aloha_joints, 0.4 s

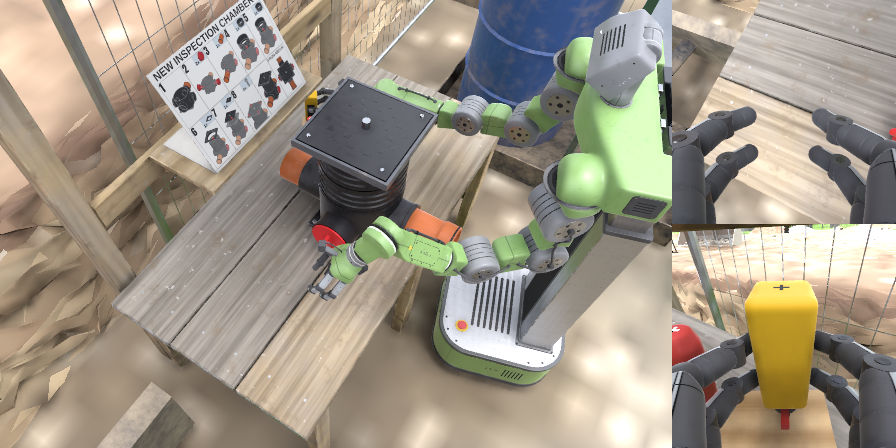R joints 16 24 36 27 83 -41 24, 826 -274 164, 93 30 -23, 30 -95 -1, 39, tips 18 -28 148, 18 28 147, -18 28 147, -18 -28 147. L joints 26 -5 79 58 48 -120 112, 589 413 279, 55 14 -82, 10 -99 -10, 45, tips 19 30 147, 18 -31 146, -18 -31 147, -18 31 147. Torso joints 531. Base. Camera 383 1004 1474, 15 -53 -83, -96 -27 0
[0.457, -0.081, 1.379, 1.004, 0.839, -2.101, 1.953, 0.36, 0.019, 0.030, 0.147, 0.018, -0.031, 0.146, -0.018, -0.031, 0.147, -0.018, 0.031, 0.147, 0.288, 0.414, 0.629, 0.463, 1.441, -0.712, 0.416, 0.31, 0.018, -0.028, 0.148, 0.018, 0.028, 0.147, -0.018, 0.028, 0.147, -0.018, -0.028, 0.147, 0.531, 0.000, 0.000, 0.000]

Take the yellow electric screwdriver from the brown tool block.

[0.457, -0.082, 1.380, 1.005, 0.839, -2.101, 1.953, 0.36, 0.019, 0.030, 0.147, 0.018, -0.031, 0.147, -0.018, -0.031, 0.146, -0.018, 0.031, 0.147, 0.288, 0.414, 0.629, 0.463, 1.441, -0.712, 0.416, 0.16, 0.018, 0.017, 0.123, 0.018, -0.028, 0.109, -0.018, -0.028, 0.110, -0.018, 0.027, 0.111, 0.531, 0.000, 0.000, 0.000]
